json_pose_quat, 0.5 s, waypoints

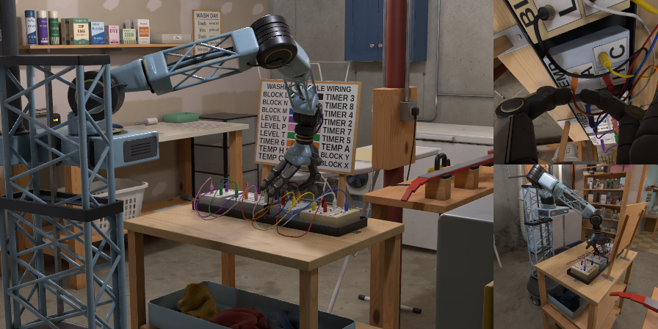R 765 -240 103, 10 19 -98, -87 49 0, 10, tips 0 -17 158, 30 126 156, 0 16 160, -30 125 157. Base. Camera -1436 -1426 607, 83 53 -16, 53 -85 -1
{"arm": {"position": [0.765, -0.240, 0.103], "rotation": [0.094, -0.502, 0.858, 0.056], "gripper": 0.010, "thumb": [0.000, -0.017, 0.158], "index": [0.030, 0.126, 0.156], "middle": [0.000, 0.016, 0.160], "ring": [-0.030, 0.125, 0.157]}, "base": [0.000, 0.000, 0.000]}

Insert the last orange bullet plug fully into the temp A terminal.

{"arm": {"position": [0.765, -0.242, 0.101], "rotation": [0.090, -0.501, 0.859, 0.052], "gripper": 0.000, "thumb": [0.000, -0.009, 0.158], "index": [0.030, 0.125, 0.157], "middle": [0.000, 0.007, 0.160], "ring": [-0.030, 0.126, 0.156]}}
